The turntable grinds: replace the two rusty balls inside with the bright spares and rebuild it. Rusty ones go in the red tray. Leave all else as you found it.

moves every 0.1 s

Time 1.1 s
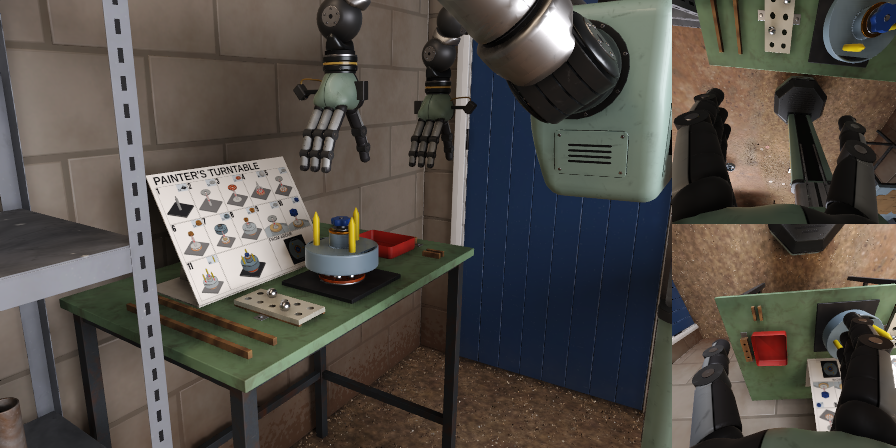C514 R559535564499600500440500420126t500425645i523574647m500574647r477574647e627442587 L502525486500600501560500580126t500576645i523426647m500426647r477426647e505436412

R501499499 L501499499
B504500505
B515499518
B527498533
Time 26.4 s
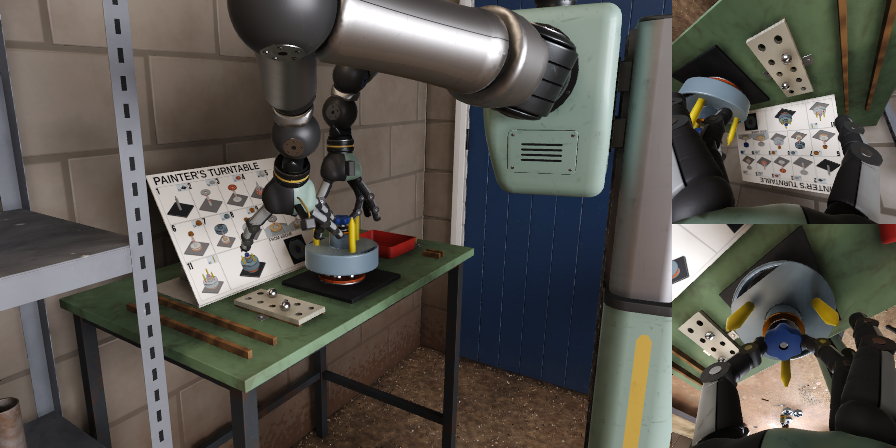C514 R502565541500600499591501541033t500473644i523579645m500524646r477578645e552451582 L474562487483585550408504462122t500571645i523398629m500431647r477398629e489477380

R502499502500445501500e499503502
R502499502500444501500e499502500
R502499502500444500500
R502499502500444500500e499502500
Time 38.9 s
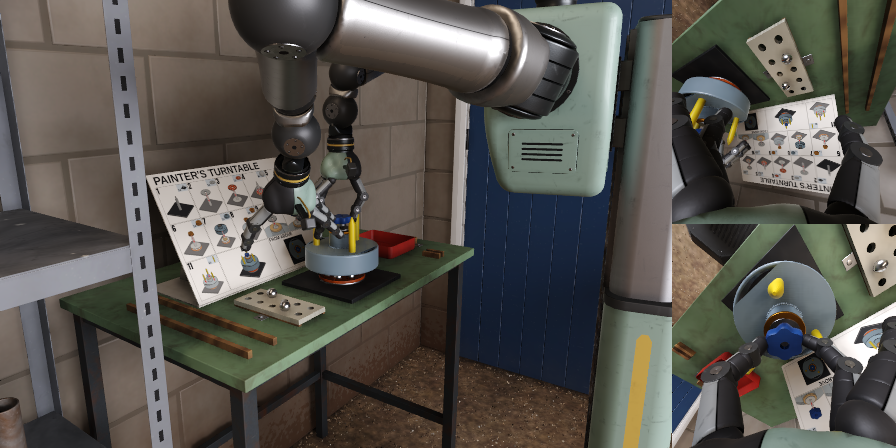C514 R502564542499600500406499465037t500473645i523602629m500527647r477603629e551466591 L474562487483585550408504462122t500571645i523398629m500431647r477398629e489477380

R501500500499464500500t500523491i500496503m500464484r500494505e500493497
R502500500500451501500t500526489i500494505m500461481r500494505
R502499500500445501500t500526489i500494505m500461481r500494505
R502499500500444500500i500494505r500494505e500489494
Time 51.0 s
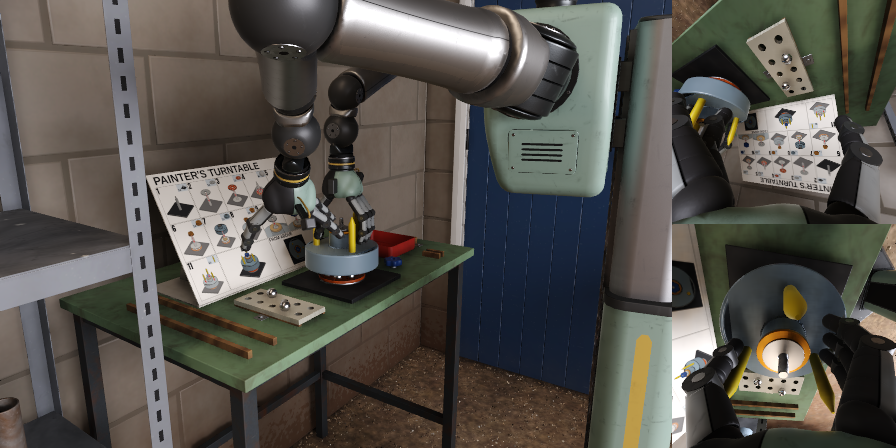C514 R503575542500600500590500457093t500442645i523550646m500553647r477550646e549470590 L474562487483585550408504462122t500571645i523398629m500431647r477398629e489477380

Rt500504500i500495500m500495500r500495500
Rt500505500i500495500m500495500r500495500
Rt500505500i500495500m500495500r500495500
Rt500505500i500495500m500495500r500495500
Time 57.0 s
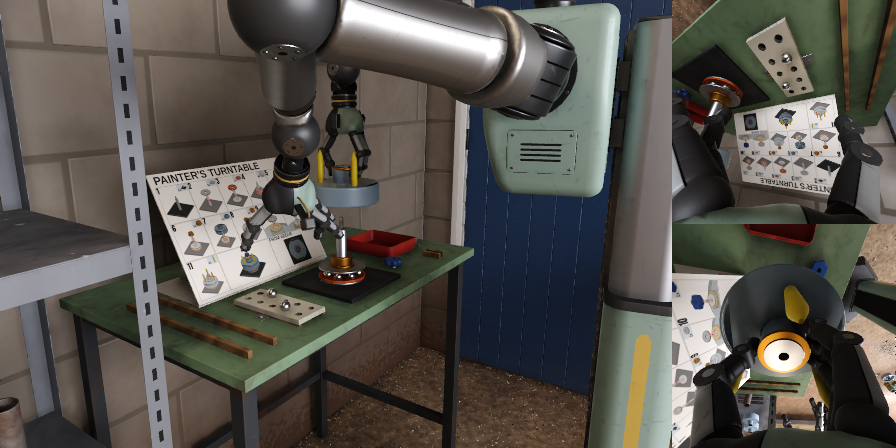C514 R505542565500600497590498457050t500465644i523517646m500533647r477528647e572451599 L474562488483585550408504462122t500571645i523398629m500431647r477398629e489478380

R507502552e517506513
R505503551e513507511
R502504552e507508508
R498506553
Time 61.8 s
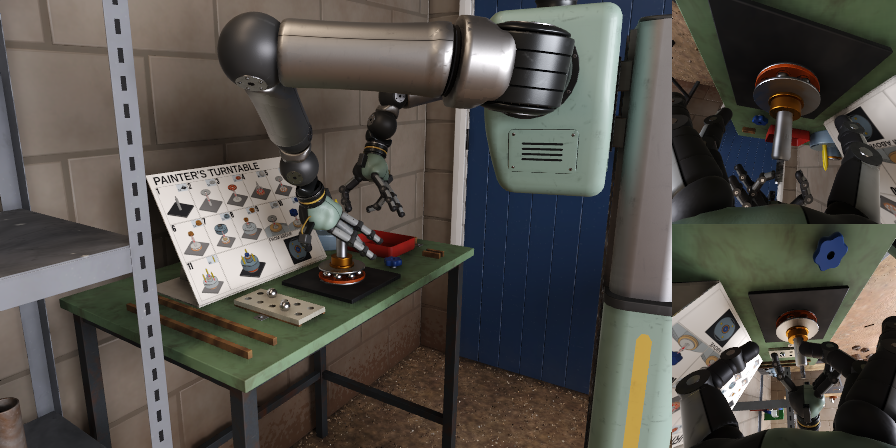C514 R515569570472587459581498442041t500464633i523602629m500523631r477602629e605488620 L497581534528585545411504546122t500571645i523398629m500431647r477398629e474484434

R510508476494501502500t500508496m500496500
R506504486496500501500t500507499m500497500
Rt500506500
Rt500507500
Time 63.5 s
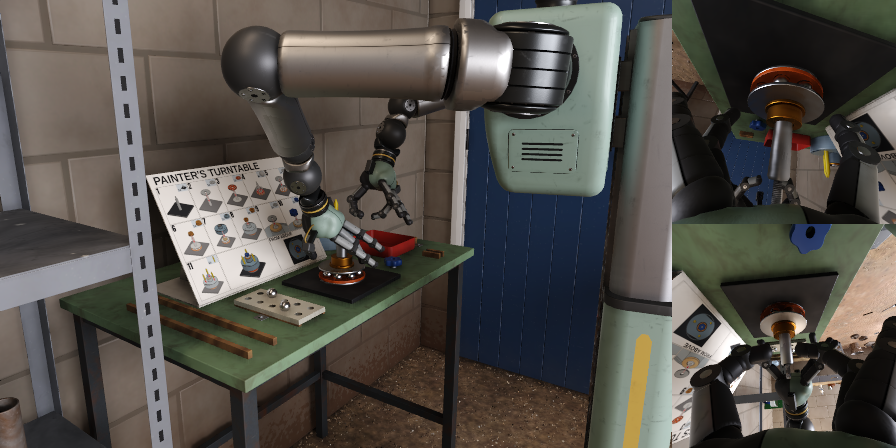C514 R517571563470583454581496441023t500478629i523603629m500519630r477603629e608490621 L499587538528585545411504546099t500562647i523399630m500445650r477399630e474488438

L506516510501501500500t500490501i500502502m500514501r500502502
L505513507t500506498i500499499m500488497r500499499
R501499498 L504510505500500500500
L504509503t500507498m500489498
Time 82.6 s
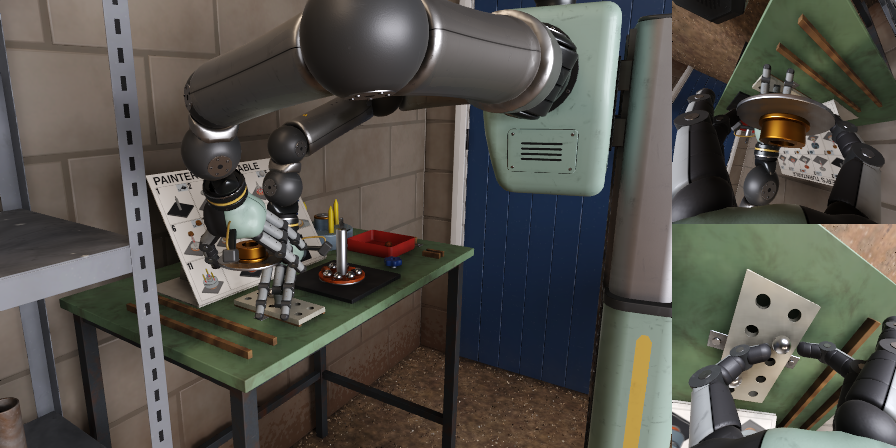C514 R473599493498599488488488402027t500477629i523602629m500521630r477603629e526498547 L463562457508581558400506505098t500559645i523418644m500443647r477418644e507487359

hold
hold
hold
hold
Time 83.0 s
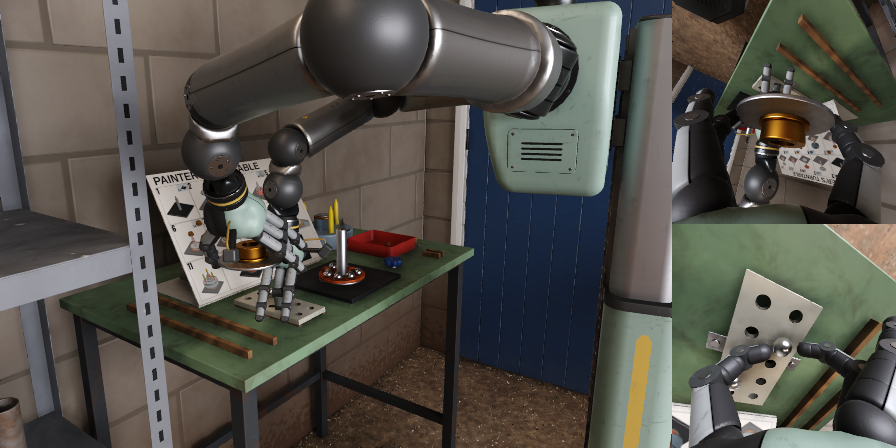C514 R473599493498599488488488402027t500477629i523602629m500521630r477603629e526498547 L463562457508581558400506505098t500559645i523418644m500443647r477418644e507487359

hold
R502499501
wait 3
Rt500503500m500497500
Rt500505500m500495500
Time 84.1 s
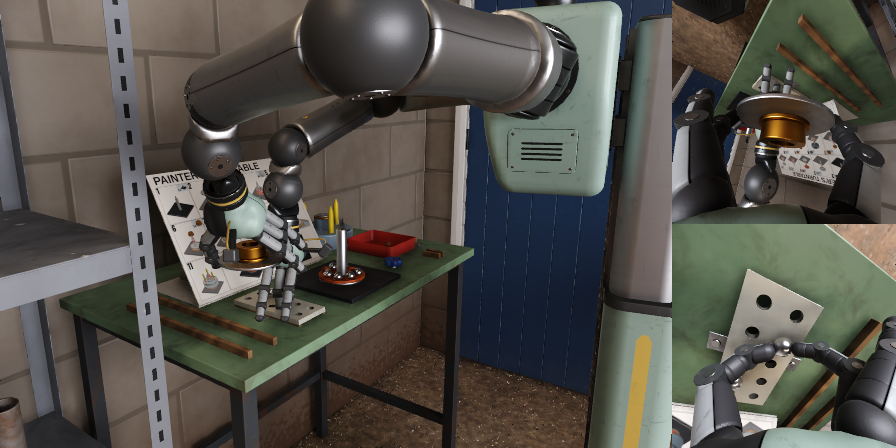C514 R473599493498599488488488402017t500481629i523602629m500515631r477603629e526498547 L463562457508581558400506505098t500559645i523418644m500443647r477418644e507487359

Rt500502498i500498502m500495497r500498502
Rt500507495i500495505m500489493r500494505
Rt500511494i500494505m500485490
Ri500494505r500494505
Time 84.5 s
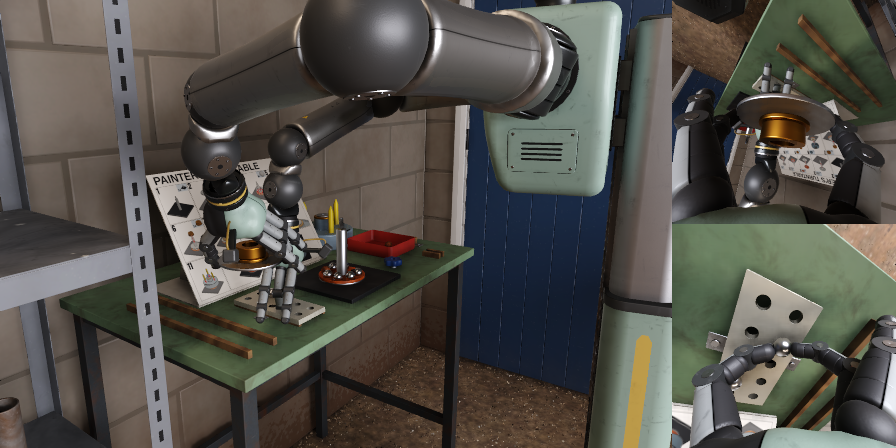C514 R473599493498599488488488402016t500481629i523598633m500514630r477597633e526498547 L463562457508581558400506505098t500559645i523418644m500443647r477418644e507487359

Rt500512494i500494505m500483490r500494505
Ri500494505r500494505
Ri500493505r500493505
Ri500495503r500496503
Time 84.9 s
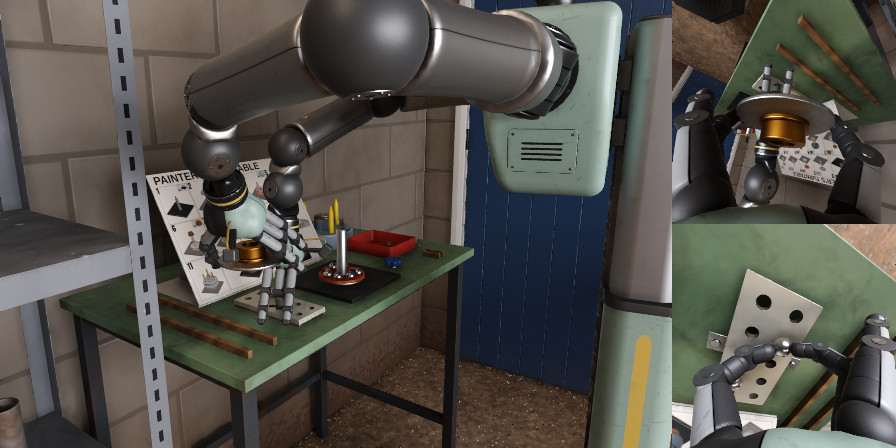C514 R473599493498599488488488402015t500481629i523590639m500515630r477590639e526498547 L463562457508581558400506505098t500559645i523418644m500443647r477418644e507487359

hold
Ri500497502r500499501
R502498501i500495503
R502496501
R501495501
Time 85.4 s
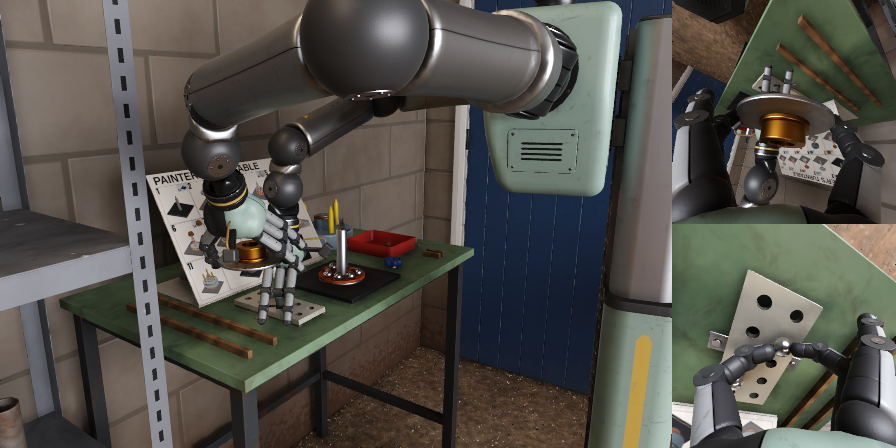C514 R473599493498599488488488402015t500481629i523585642m500515630r477589640e526498547 L463562457508581558400506505098t500559645i523418644m500443647r477418644e507487359

R501494501
R502493500
R502493500i500498501
hold
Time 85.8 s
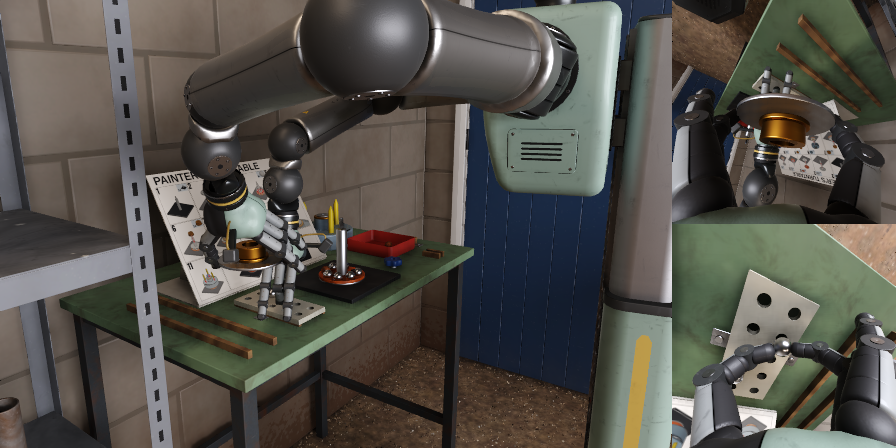C514 R473596493498599488488488401015t500481629i523583643m500515630r477589640e526496547 L463562457508581558400506505098t500559645i523418644m500443647r477418644e507487359

R502497501
hold
hold
hold
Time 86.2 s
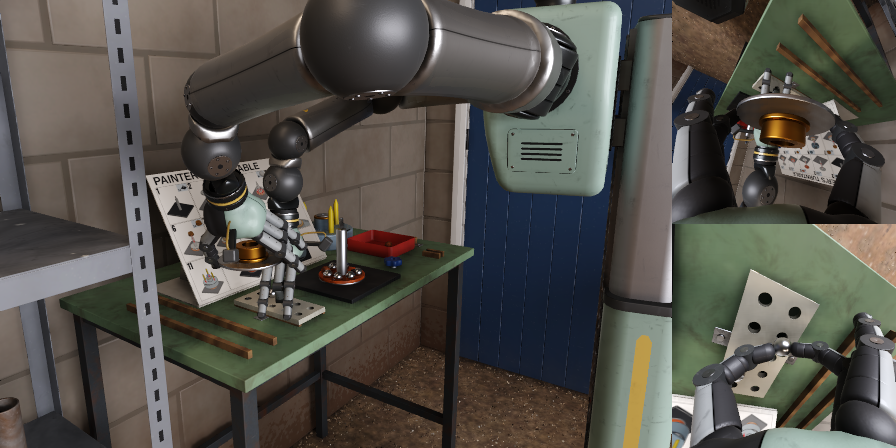C514 R473596493498599488488488402015t500481629i523582644m500515630r477589640e526496548 L463562457508581558400506505098t500559645i523418644m500443647r477418644e507487359

R508490502500498501500
R517482504499496502500
R533485508498494504500
R549493512497491506500
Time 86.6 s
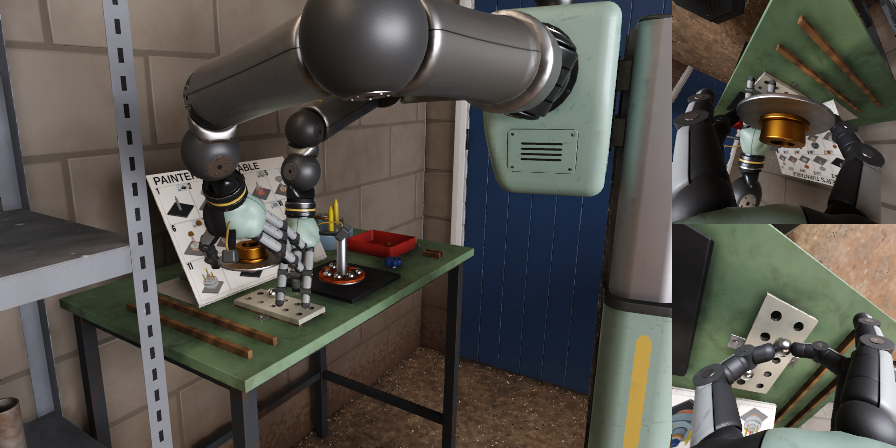C514 R483591495495599486496486401015t500481629i523582644m500515630r477589640e528493558 L463562457508581558400506505098t500559645i523418644m500443647r477418644e507487359

R557498515497488507500
R557498517498487508500e520497546
R555499523498487509500e525495547
R550499531498486509500
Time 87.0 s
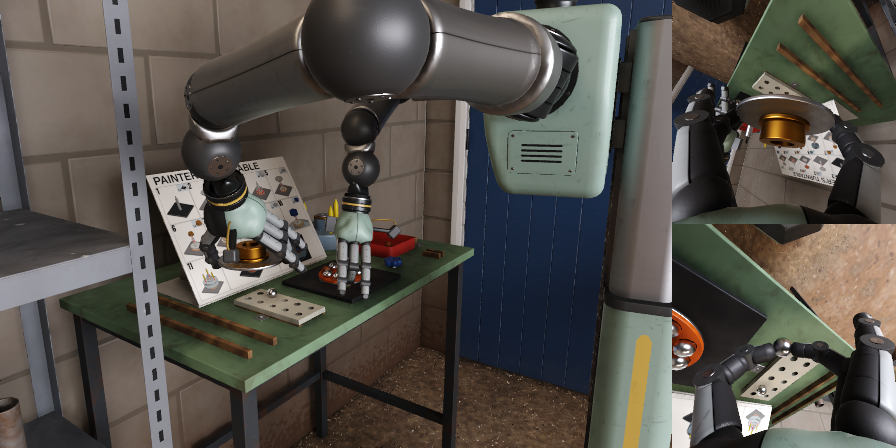C514 R506590504484597481516484403015t500481629i523582644m500515630r477589640e538492580 L463562457508581558400506505098t500559645i523418644m500443647r477418644e507488359

R537498541498485509500
R526499551498485509500
R513499556498487510500
R503499557499488509500e557497543
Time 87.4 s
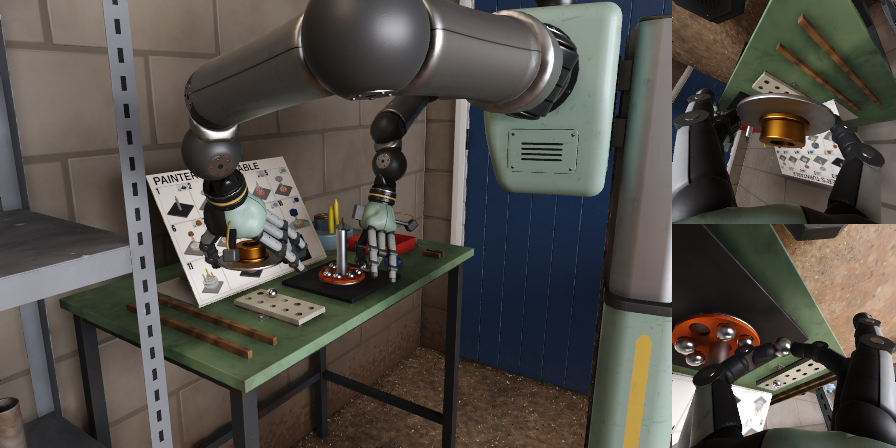C514 R515590526475593475538485409015t500481629i523582644m500515630r477589640e560492603 L464562457508581558400506505098t500559645i523418644m500443647r477418644e507487359

R498499555500489508500e552496533
R496498552500490508500e549498527
R497499541500492507500
R499500528500495505500
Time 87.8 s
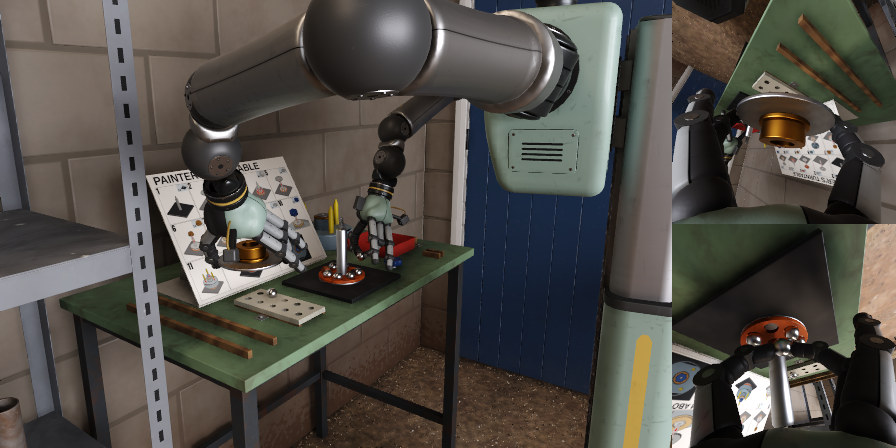C514 R513590546468590471551491415015t500481629i523582644m500515630r477589640e581491615 L464562457508581558400506505098t500559645i523418644m500443647r477418644e507487359

R500499514
hold
R500499500501499500500
hold
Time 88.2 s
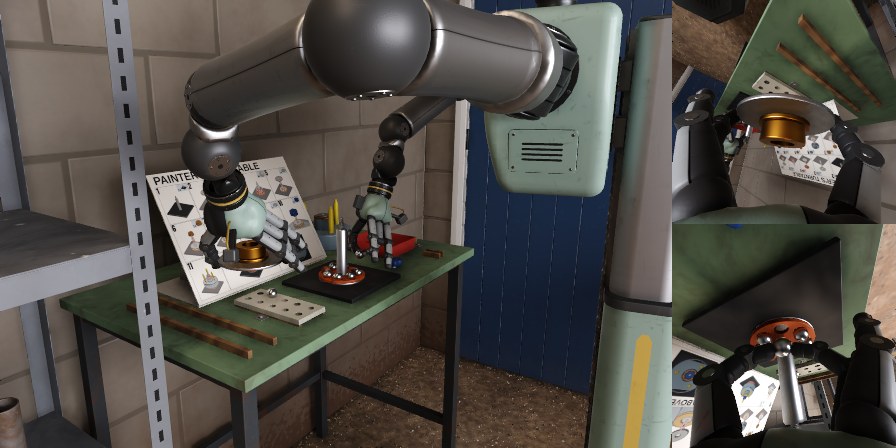C514 R512590548468590471553492416015t500481629i523582644m500515630r477589640e584491616 L463562457508581558400506505098t500559645i523418644m500443647r477418644e507487359

hold
hold
R498505497
R494511494499499501500
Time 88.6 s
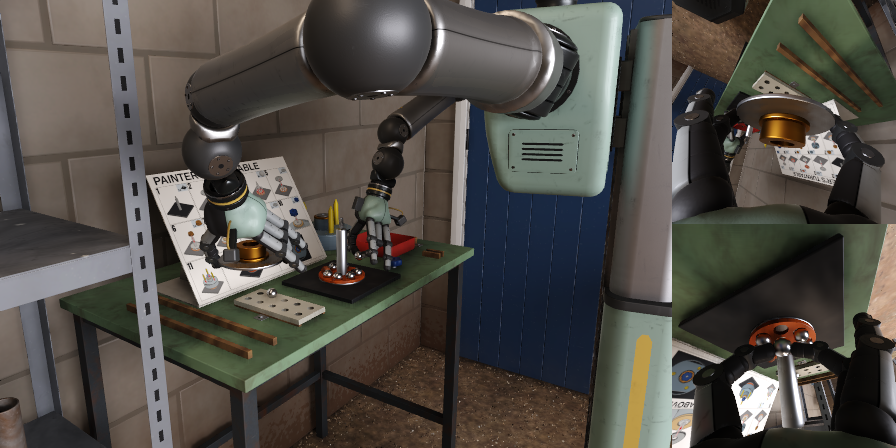C514 R511591547468590471553492416015t500481629i523582644m500515630r477589640e583491616 L464562457508581558400506505098t500559645i523418644m500443647r477418644e507487359

R494512495499498501500
R497509497
R500508499
R501507500
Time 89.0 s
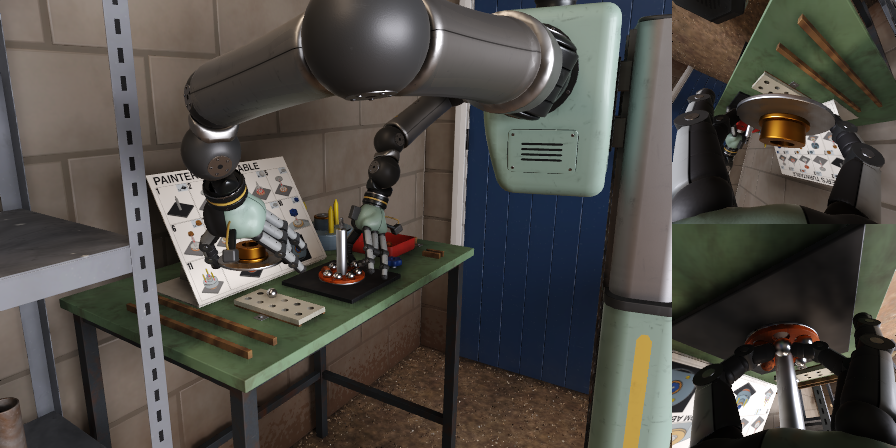C514 R510596546468590470555491417015t500481629i523582644m500515630r477589640e580494615 L463562457508581558400506505098t500559645i523418644m500443647r477418644e507487359

R502505501
hold
hold
hold
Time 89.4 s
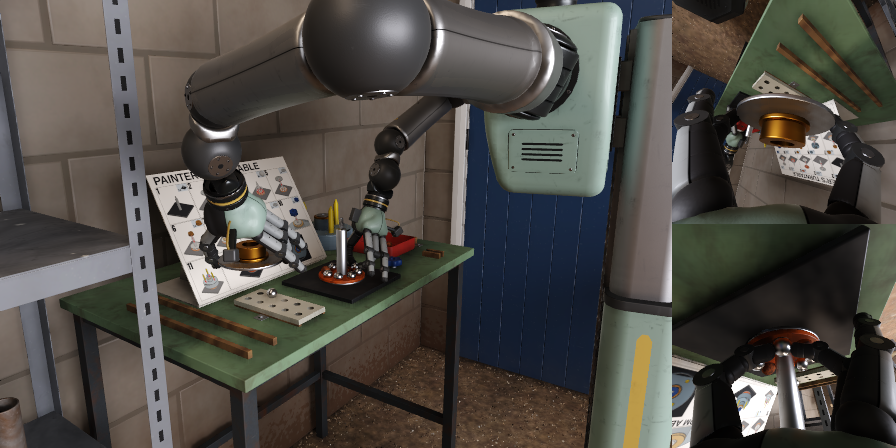C514 R510597546468590470554491417015t500481629i523582644m500515630r477589640e580495614 L463562457508581558400506505098t500559645i523418644m500443647r477418644e507487359

hold
hold
R501499500t500507496m500489494
Rt500501499m500498499
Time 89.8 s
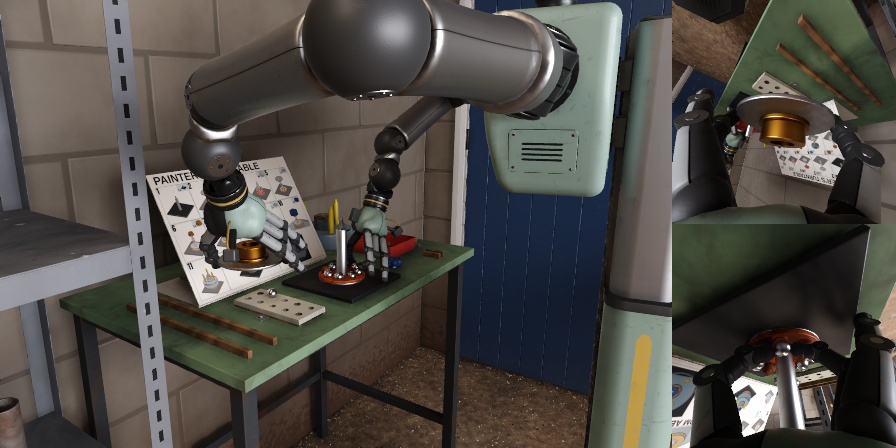C514 R510597546468590470554491417015t500481629i523582644m500515630r477589640e580495614 L464562457508581558400506505098t500559645i523418644m500443647r477418644e507487359

Rt500499500m500501500
hold
Rt500498500m500501500
Rt500498500m500502500
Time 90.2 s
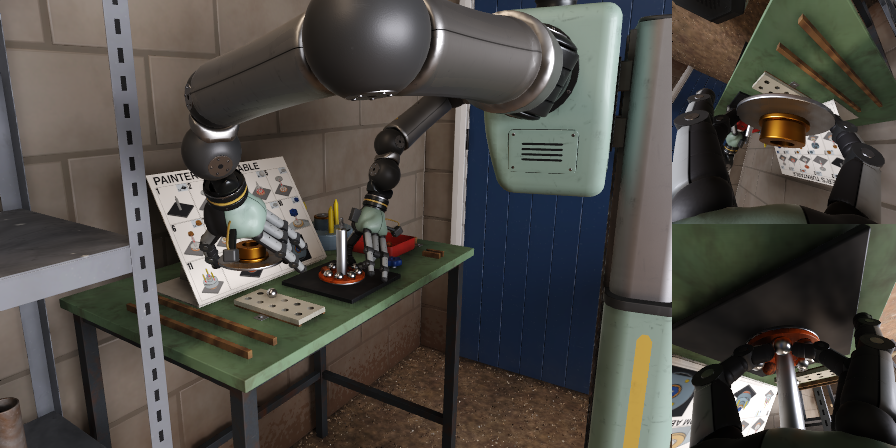C514 R510597546468590470554491417018t500480629i523582644m500516631r477589640e580495614 L464562457508581558400506505098t500559645i523418644m500443647r477418644e507487359

Rt500496500m500503500
hold
R501499500
Rt500497501
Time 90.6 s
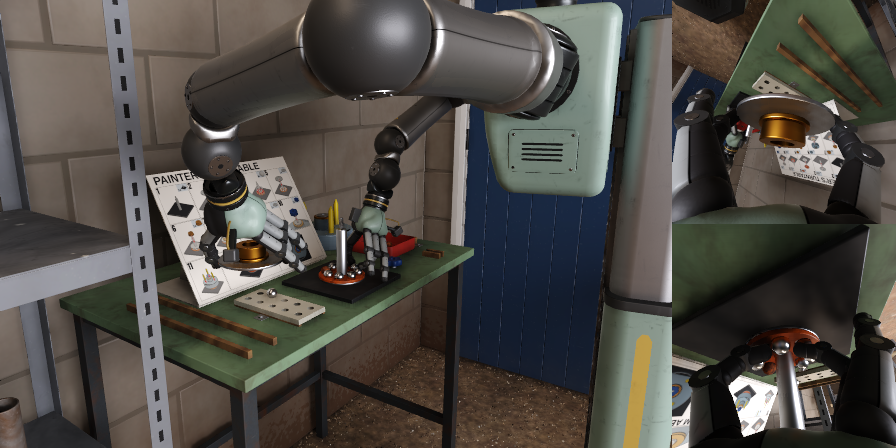C514 R510597546468590470554491417022t500478628i523582644m500518630r477589640e580495614 L464562457508581558400506505098t500559645i523418644m500443647r477418644e507487359

hold
hold
R502496502
R505488504m500502501
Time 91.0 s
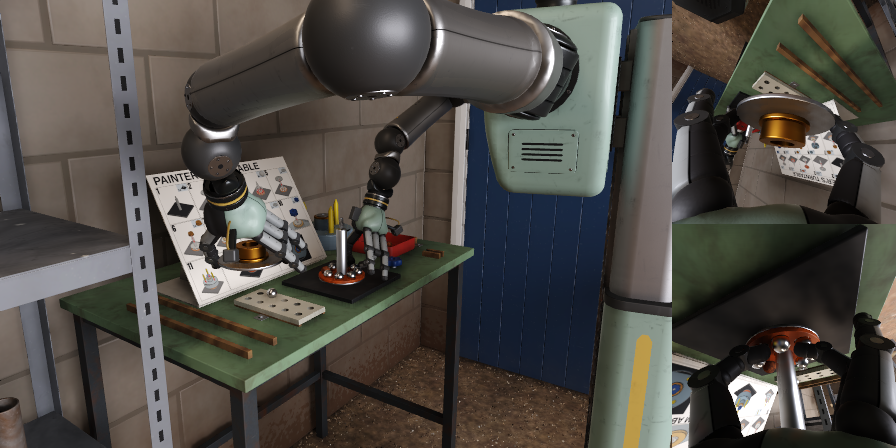C514 R510596546468590470554492417024t500476629i523582644m500518630r477589640e580495615 L464562457508581558400506505098t500559645i523418644m500443647r477418644e507487359

R508481507500498500500t500501500i500505497m500501500r500503498e510486505
R508478510499495501500t500503500i500512493r500507495
R506480513498489503500i500513492r500510493
R502486515497481506500i500510493r500508493
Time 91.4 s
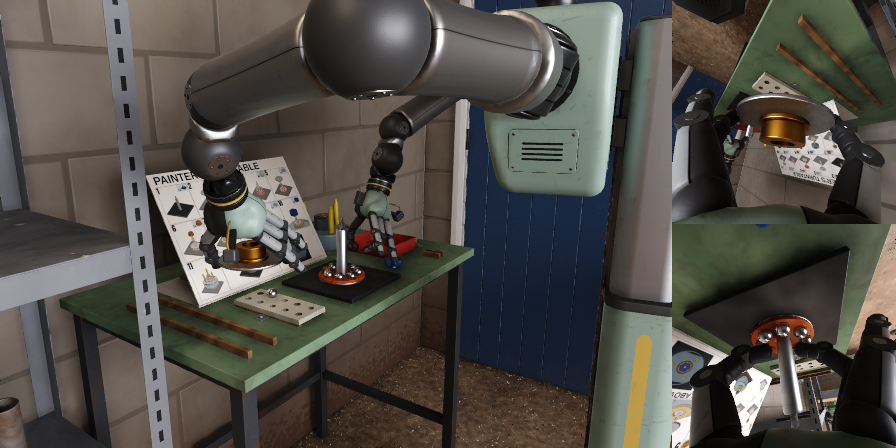C514 R512587551469588465565492424023t500478629i523594637m500519630r477596635e587490617 L464562457508581558400506505098t500559645i523418644m500443647r477418644e507487359

R496492516496475508500i500505496r500507494
R492497515496473507500i500504496r500507494
R489498512498473505500i500504497r500507494 L501498500
R488499508499473503500r500504496e472493491
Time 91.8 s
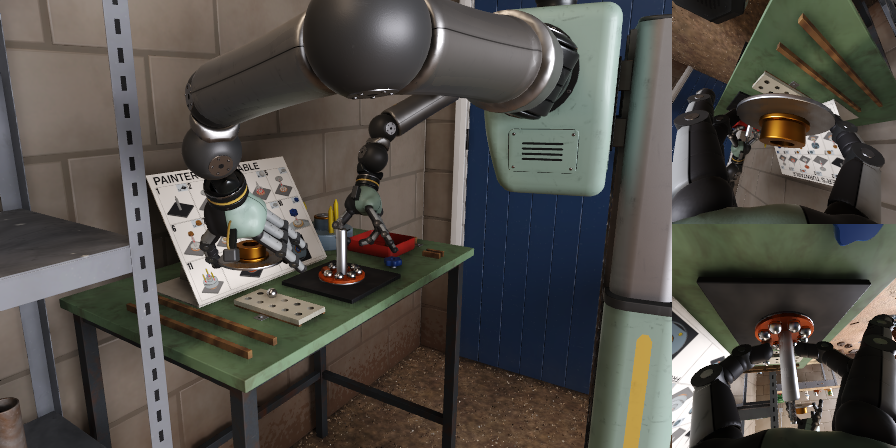C514 R509586557479584450590497456022t500479629i523596635m500519630r477602630e588489617 L464562457508581558400506505098t500559645i523418644m500443647r477418644e507487359

R488500504499476501500e466492488
R490501503499482501500i500504497e471493489
R495500502500489501500i500504496e482498492
R499499501500495500500i500504496e490499496
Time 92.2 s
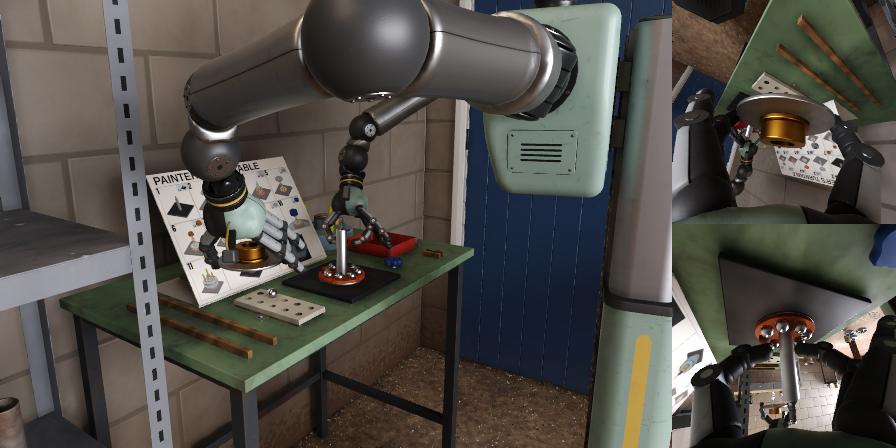C514 R505586558490583446597497478022t500479629i523600632m500519630r477602629e577486613 L463563457508581558400506505098t500559645i523418644m500443647r477418644e507487359

hold
hold
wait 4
R502500500
hold
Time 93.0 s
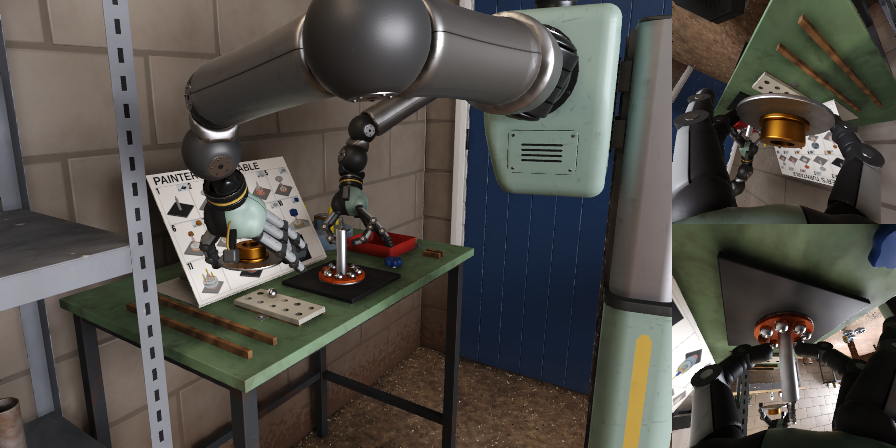C514 R505586558491583446598497479022t500479629i523603629m500519630r477602629e577486613 L464562457508581558400506505098t500559645i523418644m500443647r477418644e507487359

R501500500
hold
hold
R500509495502498500500
R498518490504497500500
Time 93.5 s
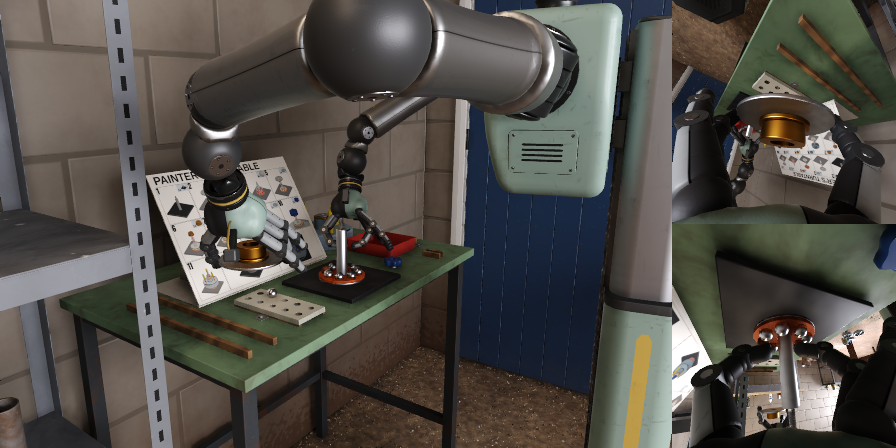C514 R505588557492584446598497480022t500479629i523603629m500519630r477602629e575487612 L464562457508581558400506505098t500559645i523418644m500443647r477418644e507487359

R498519489504497500500
R498516491503497500500
R500513492
R502510494500501500500
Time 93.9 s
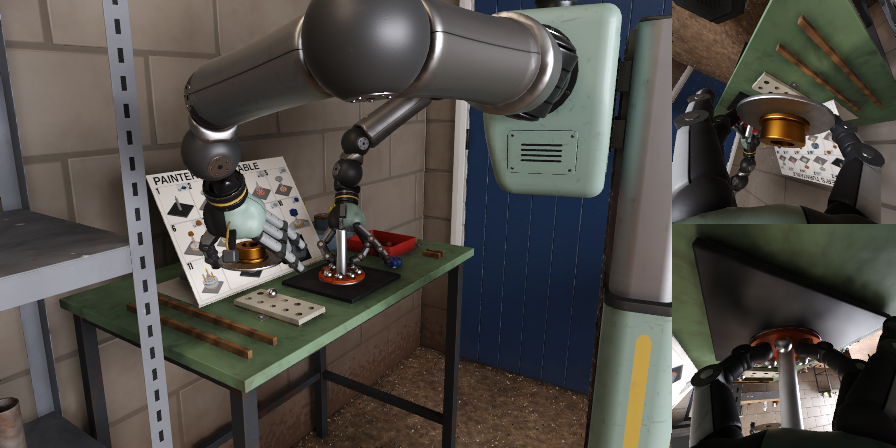C514 R503596552494586450599497484022t500479629i523603629m500519630r477602629e569490609 L463563457508581558400506505098t500559645i523418644m500443647r477418644e507487359

R504505497500508500500
R507501498500514500500
R509500498500517500500
R508499497500518500500
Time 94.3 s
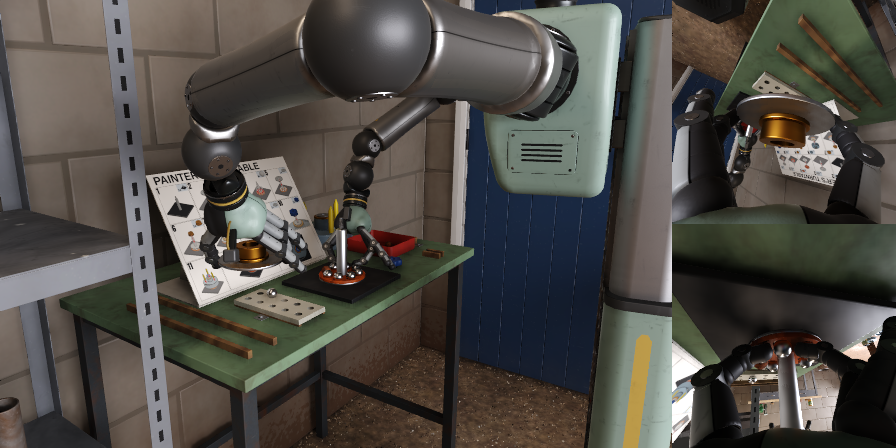C514 R505598551484586452593497463022t500479629i523603629m500519630r477602629e574493612 L464562457508581558400506505098t500559645i523418644m500443647r477418644e507487359

R508499497500518500500
R507499497500517501500m500501501
R507499496500517501500e513504505
R507500495500518500500e511504504
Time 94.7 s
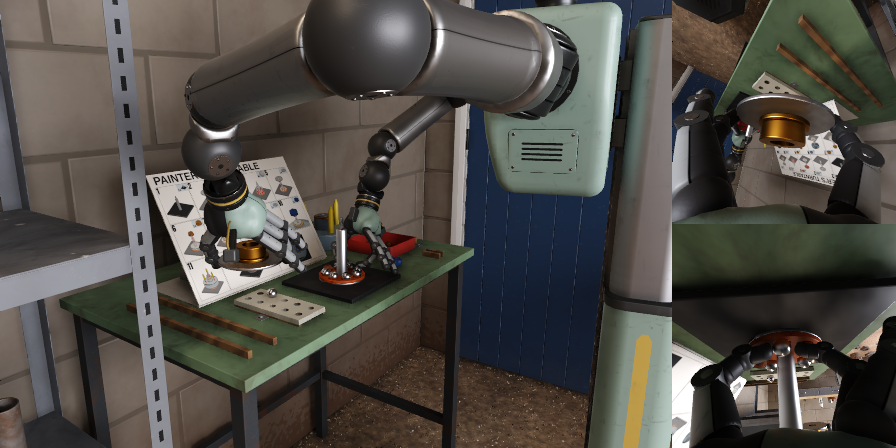C514 R508597549472586458580497440023t500479629i523603629m500519631r477602629e582495615 L464562457508581558400506505098t500559645i523418644m500443647r477418644e507487359

R507500495500518500500e507505502
R506500495500517500500
R505499495500517500500
R506499495500517500500
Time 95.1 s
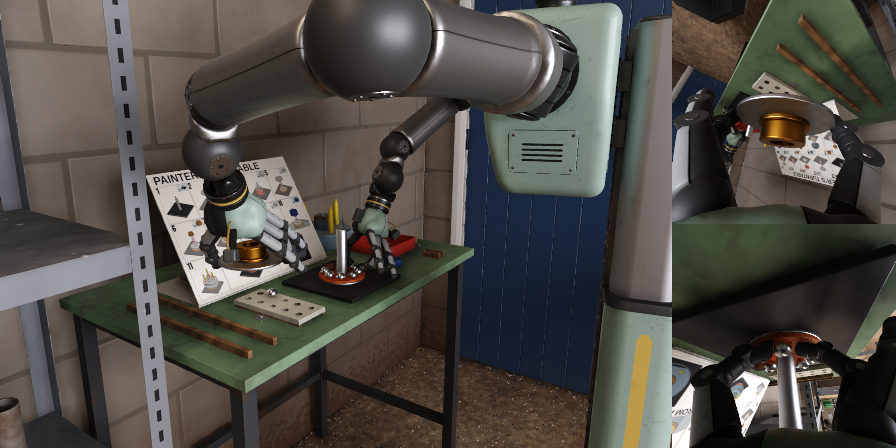C514 R510598547462586467561497421023t500479629i523603629m500519631r477602629e585497616 L464562457508581558400506505098t500559645i523418644m500443647r477418644e507487359

R505499494500517500500
R505499494500518500500
R504500494500517500500
R504500494500517501500
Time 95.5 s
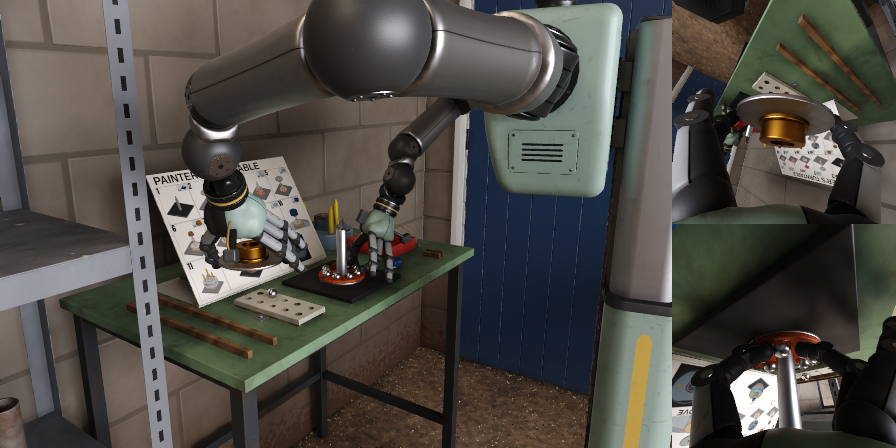C514 R511598545456586476541496409023t500479629i523603629m500519631r477602629e585500616 L464562457508581558400506505098t500559645i523418644m500443647r477418644e507487359

R503499493500517501500
R503499493500517500500e484503494
R502499496500510500500
R501499499500503500500
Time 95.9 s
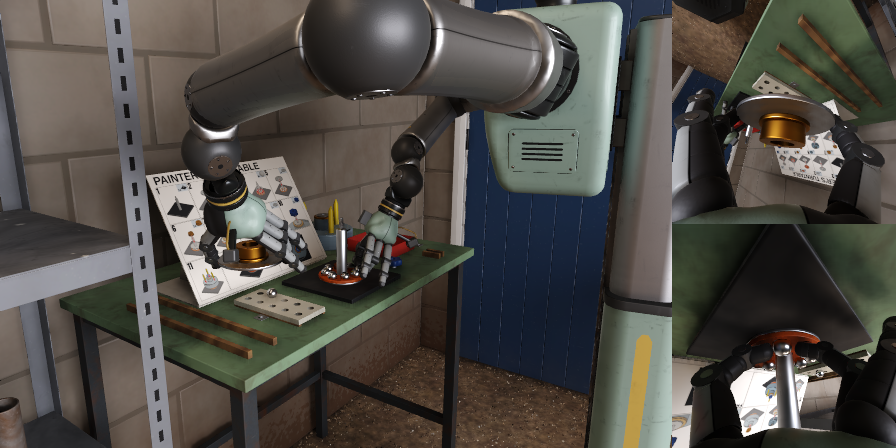C514 R511597543451586486520496402023t500479629i523603629m500519631r477602629e581502614 L463562457508581558400506505098t500559645i523418644m500443647r477418644e507487359

hold
hold
hold
R507491501
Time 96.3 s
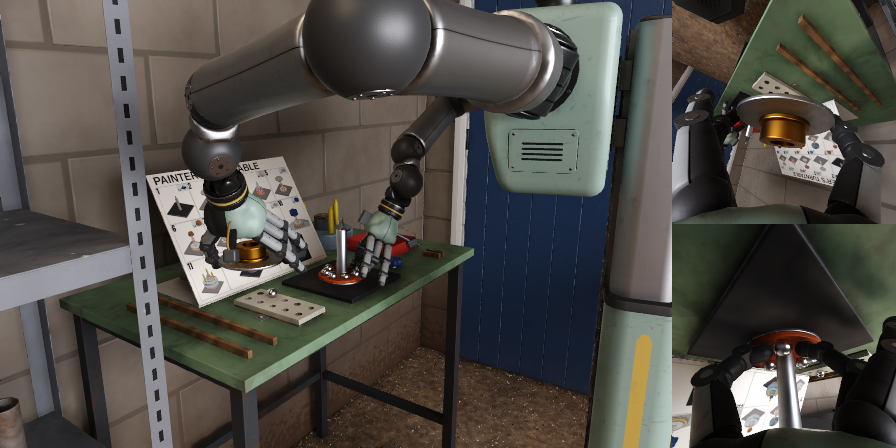C514 R512597543451586487520496402023t500479629i523603629m500519631r477602629e581502614 L464562457508581558400506505098t500559645i523418644m500443647r477418644e507487359

R512481503500499500500
R513477508500495500500
R511479511500489501500
R505485514499481502500
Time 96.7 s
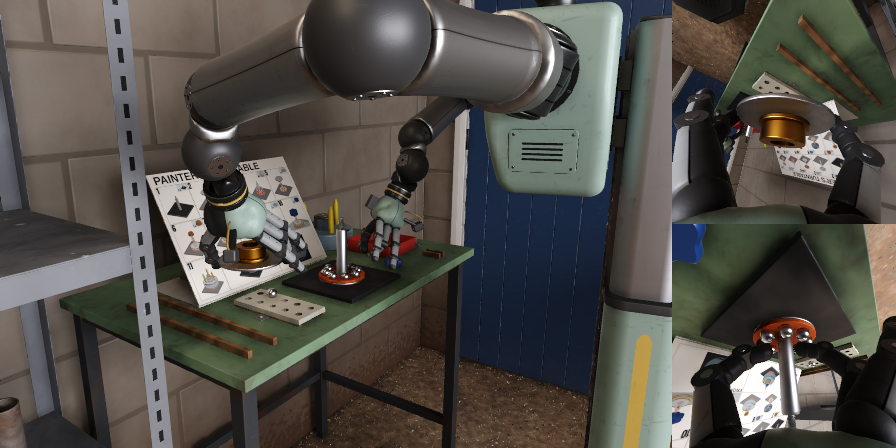C514 R516588546452586481532496405023t500479629i523603629m500519631r477602629e589497617 L464562457508581558400506505098t500559645i523418644m500443647r477418644e507487359

R500490516499475502500
R497494516499473502500e518490505
R494495515499473502500
R491497514499473501500
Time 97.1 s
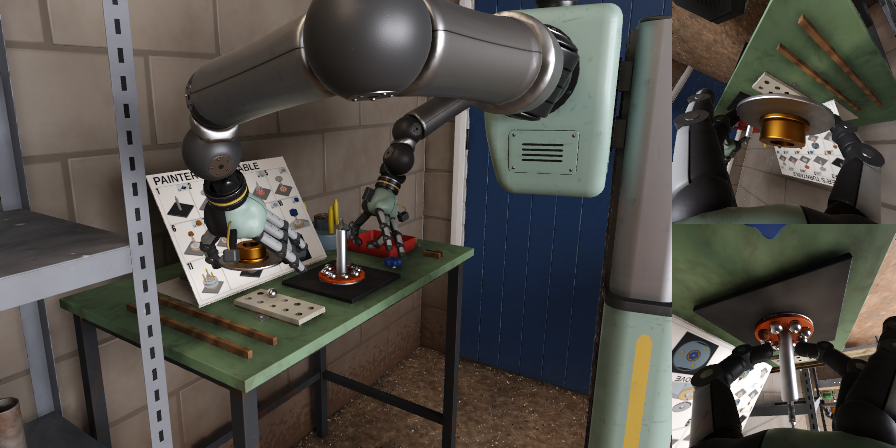C514 R514586553461584462566497425023t500479629i523603629m500519631r477602629e598493620 L464562457508581558400506505098t500559645i523418644m500443647r477418644e507487359

R489498512499473500500
R487499510500473500500
R487500509500473500500
R487500507500473500500e462489489
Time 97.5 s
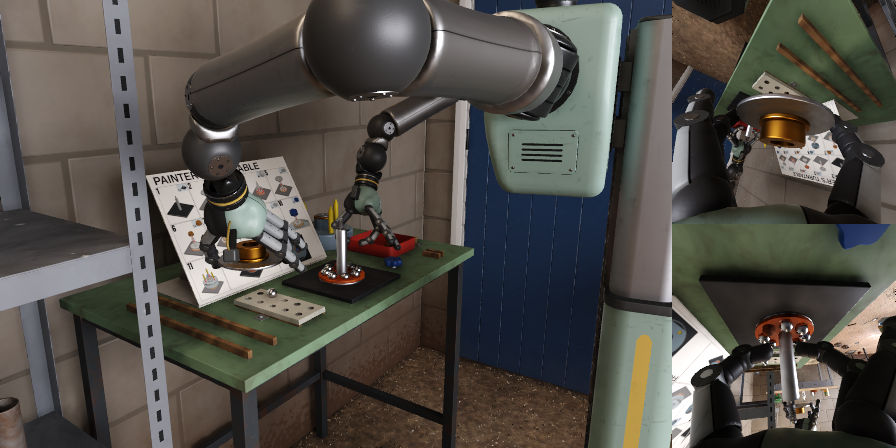C514 R509586557477584451589497454023t500479629i523603629m500519631r477602629e589490617 L464562457508581558400506505098t500559645i523418644m500443647r477418644e507487359

R485499505500473501500
R485499503500473501500
R485500502500473500500
R485500500500474500500
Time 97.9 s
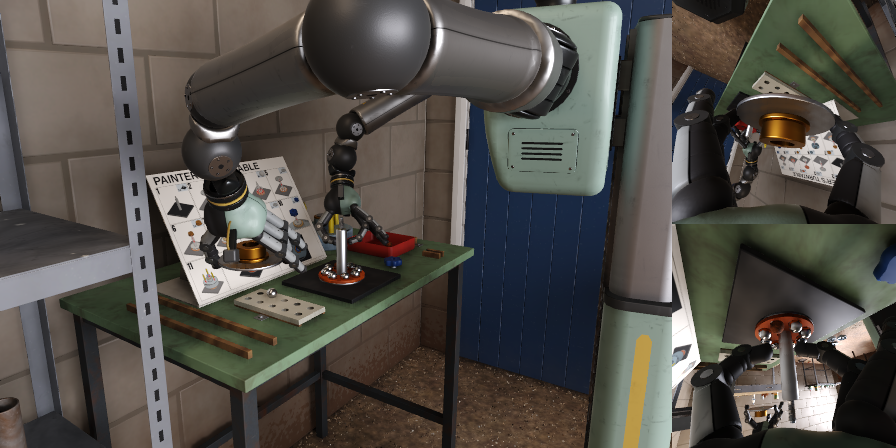C514 R502586558501584446600497498023t500479629i523603629m500519631r477602629e570486610 L464562457508581558400506505098t500559645i523418644m500443647r477418644e507487359

R486501498500476500500
R489501498500482500500
R494500499500488500500
R498499500500494501500
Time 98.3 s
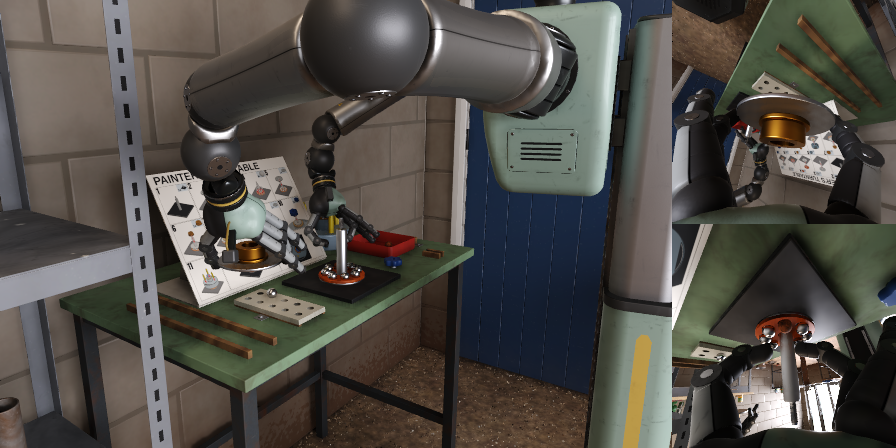C514 R497587558515584447597497523023t500479629i523603629m500519631r477602629e555484599 L463563457508581558400506505098t500559645i523418644m500443647r477418644e507487359

R501499501500498501500
hold
hold
hold
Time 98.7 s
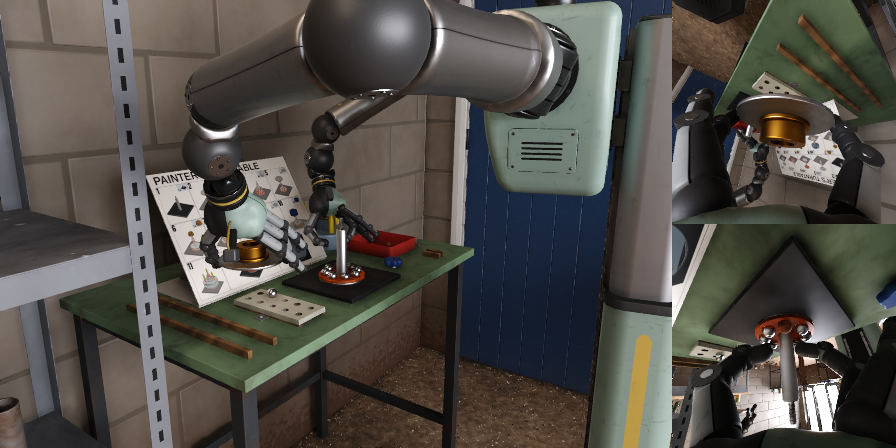C514 R497587558515584448597498523023t500479629i523603629m500519631r477602629e555484599 L464562457508581558400506505098t500559645i523418644m500443647r477418644e507487359

R505509494500502499500
R508519488500503499500
R509522487500503500500
R507519489
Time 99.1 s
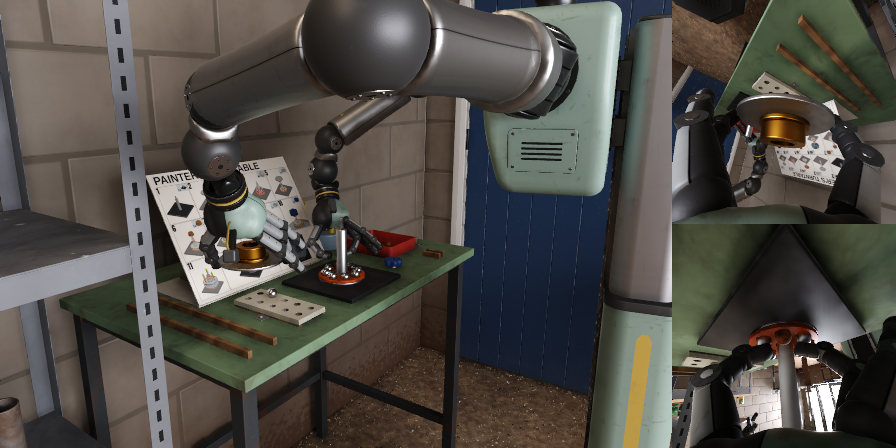C514 R499594553514584447598497520023t500479629i523603629m500519631r477602629e555488599 L464562457508581558400506505098t500559645i523418644m500443647r477418644e507487359

R506515491499501500500
R504511492499501500500
hold
R502501498
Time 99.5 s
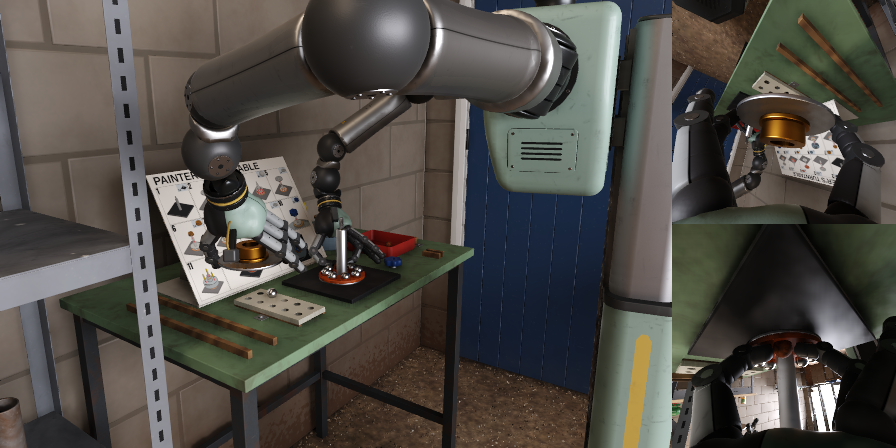C514 R500598551513583446598497519021t500480629i523603629m500518630r477602629e555492599 L464562457508581558400506505098t500559645i523418644m500443647r477418644e507487359

hold
Rm500502501 Lt500476501m500536497
Rt500500501m500500501
Rt500504501m500496501
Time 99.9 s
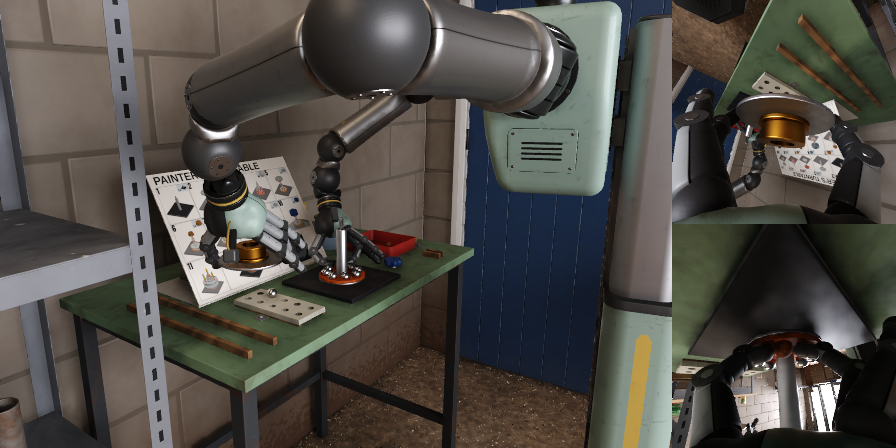C514 R500598551513583446598497519020t500480628i523603629m500518630r477602629e555492599 L464562457508581558400506505098t500559645i523418644m500443647r477418644e507487359

hold
Rt500504500m500495500
Rt500500499i500499501m500497498
Rt500502498i500497503m500494496r500497503
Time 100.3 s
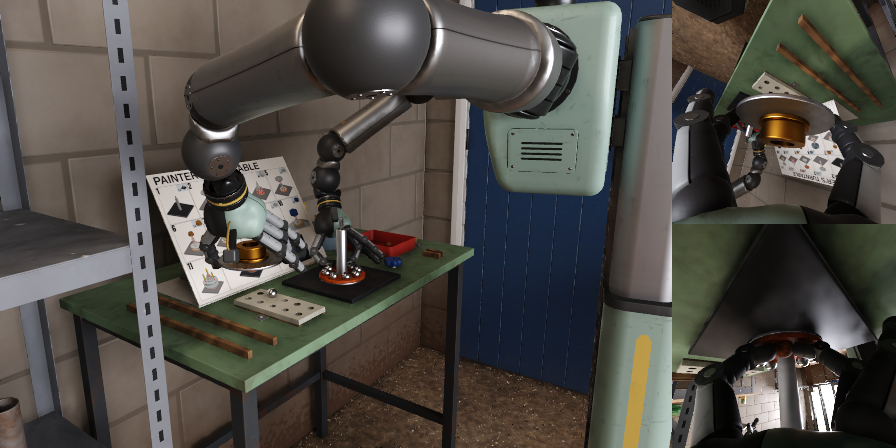C514 R500598551513583446598497519016t500482629i523603629m500516631r477602629e555492599 L464562457508581558400506505098t500559645i523418644m500443647r477418644e507487359

Rt500504498i500495504m500492496r500496504
Ri500494505m500492496r500494505
Rt500505498i500494505m500491496r500494505
Rt500506498i500494505m500490496r500495504
